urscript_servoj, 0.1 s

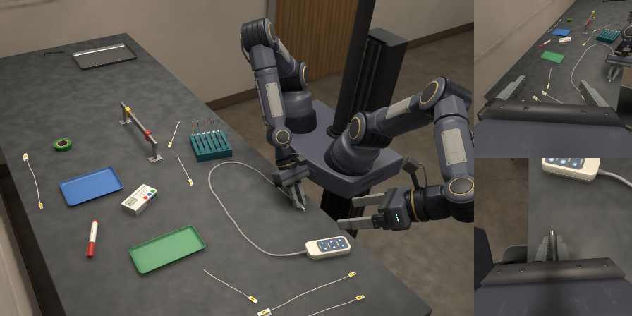R joints -35 55 9 113 57 5 71, 308 184 20, -2 58 -82, 100 3 0, 15. L joints 62 25 20 58 36 95 62, 464 490 322, 51 -70 -50, -86 -43 -27, 110. Torso joints 525. Base. Camera 1055 897 990, -45 -64 -62, -83 55 3
servoj([-0.6077, 0.9642, 0.1651, 1.9754, 0.9936, 0.0950, 1.2459]) # right
rq_move(221) # right
servoj([1.0773, 0.4432, 0.3518, 1.0113, 0.6313, 1.6500, 1.0833]) # left
rq_move(0) # left
set_torso([0.525])
set_base([0.000, 0.000, 0.0000])

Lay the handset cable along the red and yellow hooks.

servoj([-0.6408, 0.9444, 0.1287, 1.9726, 0.9899, 0.1331, 1.2630]) # right
rq_move(255) # right
set_base([0.000, 0.000, 0.0002])
